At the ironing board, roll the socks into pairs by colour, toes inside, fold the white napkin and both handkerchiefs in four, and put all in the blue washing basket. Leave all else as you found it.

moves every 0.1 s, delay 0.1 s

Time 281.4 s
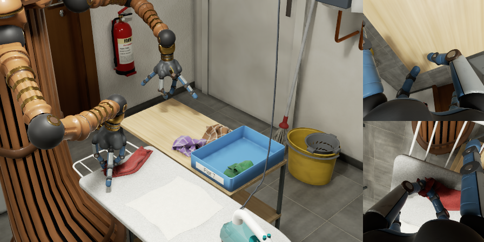C531 R415793665470595497593530522001t500497678i624500674m500517675r381500676e391697578 L477780790500600500450500414034t500527679i646500657m500473679r354500658e428687879

R510498503496499514500r503500501
R511501503496500514500t500523483
R511504502497500514500r502500501e529504524
R510505502497499513500
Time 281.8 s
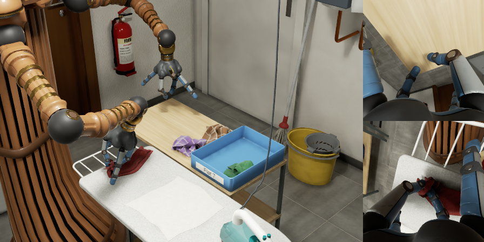C531 R419794667450586492584550520001t500496679i624500674m500516675r384500677e404699587 L477780790500600500450500414034t500527679i646500657m500473679r354500658e428687880

R508505502497499511500
R505505501498500507500
R503503500499500504500
hold
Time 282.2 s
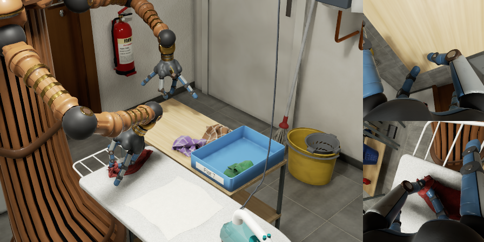C531 R422795667439579489577561519000t500496679i624500674m500516675r384500677e410701594 L477780790500600500450500414034t500527679i646500657m500473679r354500658e428687880

hold
hold
hold
R501500500
R502500500500500501500
